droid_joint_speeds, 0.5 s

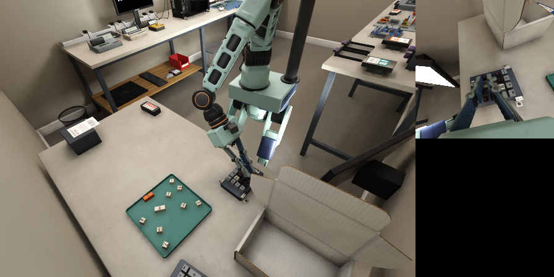R joints -34 35 -37 118 79 62 41, 475 205 55, 9 65 -76, 99 -14 0, 13. Torso joints 323. Base. Camera 888 382 642, -55 -45 -70, -58 81 -7

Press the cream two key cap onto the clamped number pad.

[0.02, 0.05, 0.03, 0.00, 0.04, -0.01, -0.04, 0.95, -0.001, 0.000, 0.000, 0.000]
